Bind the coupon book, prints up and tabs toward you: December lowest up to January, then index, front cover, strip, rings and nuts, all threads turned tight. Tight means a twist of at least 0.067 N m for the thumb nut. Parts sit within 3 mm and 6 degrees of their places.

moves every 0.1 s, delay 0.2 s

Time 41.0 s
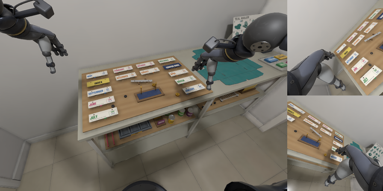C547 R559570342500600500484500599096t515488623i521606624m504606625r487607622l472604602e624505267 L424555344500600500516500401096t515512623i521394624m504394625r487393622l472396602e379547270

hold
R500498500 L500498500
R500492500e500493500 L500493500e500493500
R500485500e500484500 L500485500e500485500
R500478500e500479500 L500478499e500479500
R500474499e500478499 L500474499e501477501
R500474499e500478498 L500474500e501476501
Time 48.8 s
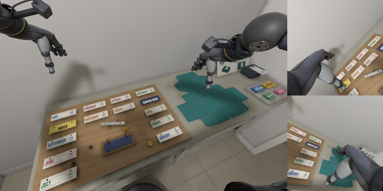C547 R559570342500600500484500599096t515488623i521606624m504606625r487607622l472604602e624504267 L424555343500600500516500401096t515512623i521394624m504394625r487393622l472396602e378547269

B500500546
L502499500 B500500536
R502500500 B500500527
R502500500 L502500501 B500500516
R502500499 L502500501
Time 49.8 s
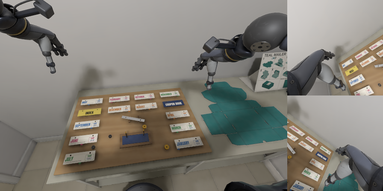C547 R559570342500600500484500599096t515488623i521606624m504606625r487607622l472604602e624505266 L424555344500600500516500401096t515512623i521394624m504394625r487393622l472396602e378547270

hold
Ri499500500m500491500r500498500
Ri497500500m500470494r500475500l501490505
Ri495500500m501447474r501445484l504460505
Ri495500500m502449453r502440459l507438484
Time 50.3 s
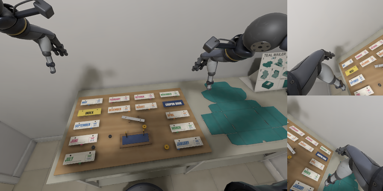C547 R559570342500600500484500599096t515488623i521606624m504601625r487605622l472604602e624505266 L424555344500600500516500401096t515512623i521394624m504394625r487393622l472396602e379547270

Rm502469457r502461446l506448457
Rr502487461l503475456
Rm501499492l500497472
Rr500500496l500500493
Rm500500499l501500498
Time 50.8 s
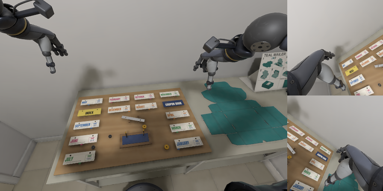C547 R559570342500600500484500599071t515488623i515605624m506543576r490540568l479538566e624505266 L424555344500600500516500401096t515512623i521394624m504394625r487393622l472396602e379547270

Rr500500499l501500498
Rl501500498
hold
Rl500500499
hold
R502500501
R506499503501501501500
R513499506502503501500
R521499510503505502500
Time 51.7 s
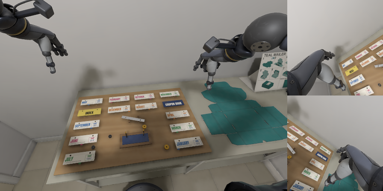C547 R560570342500600500484500599072t515488623i515605624m506544574r490540566l479539560e625506266 L424555344500600500516500401096t515512623i521394624m504394625r487393622l472396602e379547270

R529500513504506503500
R536502515504508503500
R541506516504509503500
R544512517504509504500
R545520516503509504500e519546492
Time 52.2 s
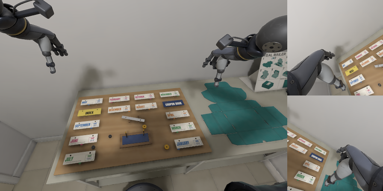C547 R574570349495600506496493600072t515488623i515605624m506544574r490540566l479539560e633517261 L424555344500600500516500401096t515512623i521394624m504394625r487393622l472396602e379547270

R544528516502509504500e517553495
R539536516501508504500e512555500
R530544516499507503500e508557504
R520551515498505503500e502558509
R508557516497503502500e497559513
